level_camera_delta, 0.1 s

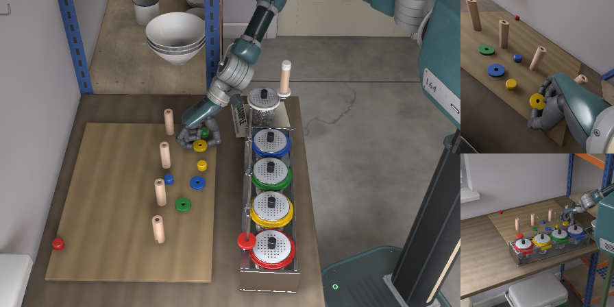R -69 1041 994, 5 97 -24, -98 0 -21, 21, tips 16 21 106, 17 70 107, 6 43 72, -10 40 64, -21 40 58. Base. Camera 1047, 1 73 68, 100 -1 0

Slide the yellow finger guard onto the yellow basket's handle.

R503471494500497500485t500504499i500496500m500500497r500500497l501499498 B500500500
